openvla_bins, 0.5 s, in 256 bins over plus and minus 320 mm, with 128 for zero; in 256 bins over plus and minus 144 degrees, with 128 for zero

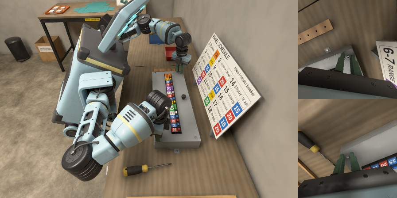R 42 164 748, 3 73 68, 24 -67 70, 18. L 199 -182 1115, 2 73 69, 81 39 -43, 18. Base. Camera 1565, -2 -73 -68

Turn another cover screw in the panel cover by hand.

128 128 128 128 122 123 41 128 128 128 128 108 109 41 128 128 128
